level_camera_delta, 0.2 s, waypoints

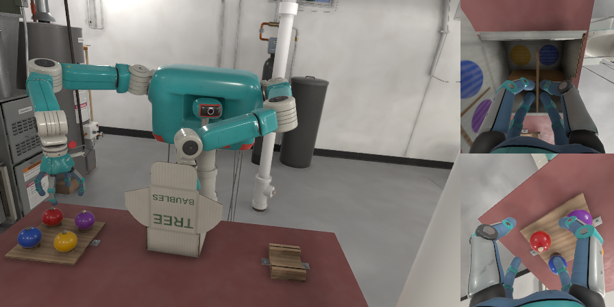R -464 460 756, -1 100 2, 16 2 -99, 88, tips 0 -51 123, 51 0 123, 0 51 123, -51 0 123. L -96 473 721, -3 100 -1, -62 -1 78, 16, tips 0 15 123, 15 0 123, 0 -15 123, -15 0 123. Base. Camera 564, 3 36 93, 100 -9 0

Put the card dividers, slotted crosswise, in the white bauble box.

R500500500t500500500i500500500m500500500r500500500 L500494501499499494499t500499500i501500500m500499500r500500500 B500500500
